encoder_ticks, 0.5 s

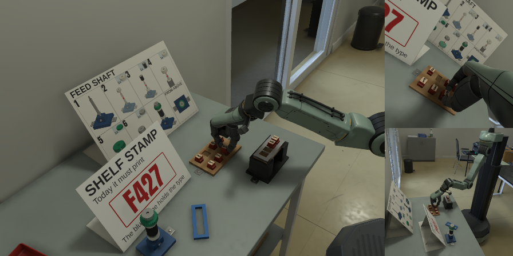R joints -7 26 90 -18 -84 28, 730 34 44, 0 0 -100, 91 -41 0, 4, tips 19 39 148, 22 72 150, 8 53 82, -14 49 74. Torso joints 591. Camera 584 774 749, 25 -73 -64, -96 -27 -7
1967,2342,3077,1841,1092,2365,4,19,39,148,22,72,150,8,53,82,-14,49,74,591

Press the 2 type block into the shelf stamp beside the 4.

1984,2339,3253,1896,927,2343,0,21,49,146,23,63,147,8,53,78,-14,51,70,591
